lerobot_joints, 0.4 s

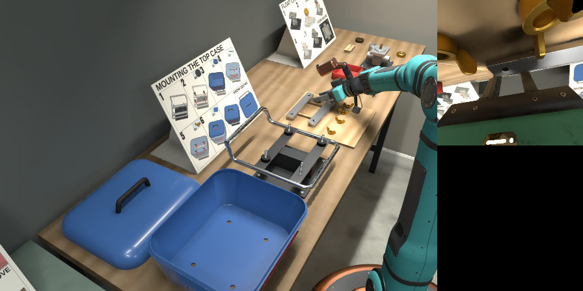R joints 63 5 115 67 46 -99, 509 -556 16, 80 -12 -59, 14 99 0, 39. Camera 164 787 786, 41 -69 -60, -86 -51 0
{"j1.pos": 63.1, "j2.pos": 4.5, "j3.pos": 114.9, "j4.pos": 67.2, "j5.pos": 46.1, "j6.pos": -98.7, "grip.pos": 35}

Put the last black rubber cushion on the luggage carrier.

{"j1.pos": 63.1, "j2.pos": 4.6, "j3.pos": 114.9, "j4.pos": 67.2, "j5.pos": 46.1, "j6.pos": -98.6, "grip.pos": 16}
